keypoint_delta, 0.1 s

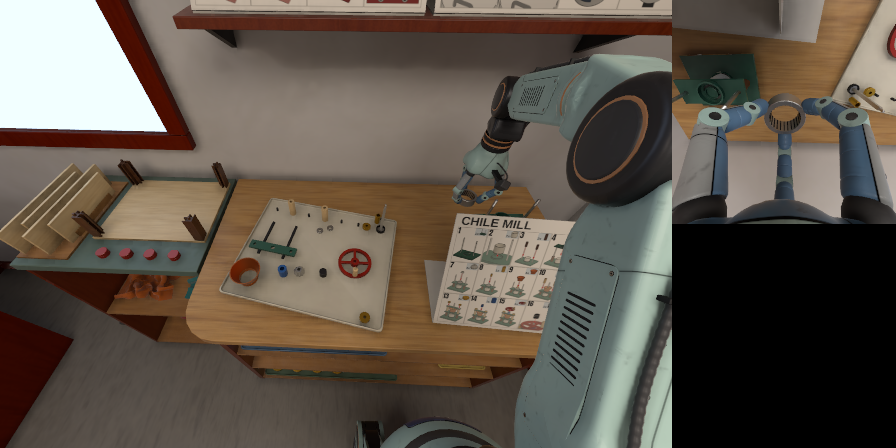R 346 488 498, 1 100 1, -86 0 51, 42, tips 0 -28 146, 26 16 147, -24 15 146. Base. Camera 701, 0 77 63, 100 0 0

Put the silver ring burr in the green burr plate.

R559499507488500509512500491t500513495i484490493m517491493 B500500500
